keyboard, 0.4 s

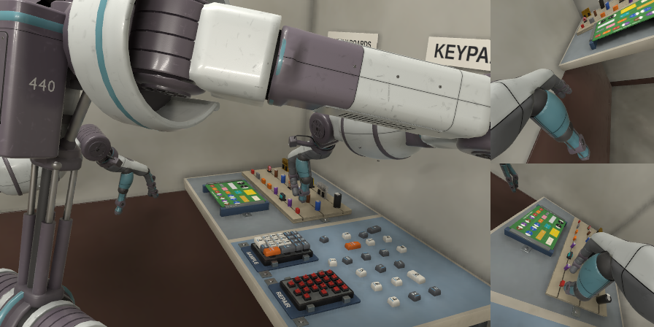R 159 454 1099, 0 100 0, -27 0 96, 11, tips 22 36 153, 23 81 155, 8 54 93. L -333 542 1227, 1 100 5, -57 5 -82, 119, tips 21 14 152, 30 -130 154, 6 -130 154. Base. Camera 528, 1 32 95, 100 -2 0

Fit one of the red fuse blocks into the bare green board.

R> f7
